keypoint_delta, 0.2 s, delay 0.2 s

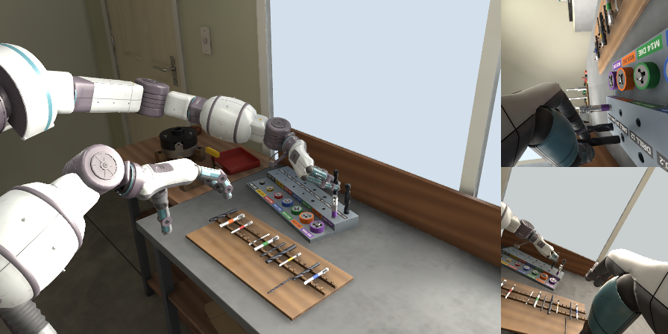R -145 508 857, 27 92 29, 83 -37 42, 119, tips 21 -14 152, 30 130 154, 6 130 154. L 219 682 1251, 85 49 -19, 13 16 98, 0, tips 21 -41 153, 25 -67 155, 9 -56 79. Base. Camera 790, -2 44 90, 100 5 0

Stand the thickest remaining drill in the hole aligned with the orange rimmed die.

R500500500t500500500i500500500m500500500 L500504499500502504499500495t503485496i502514495m500501500 B500500500
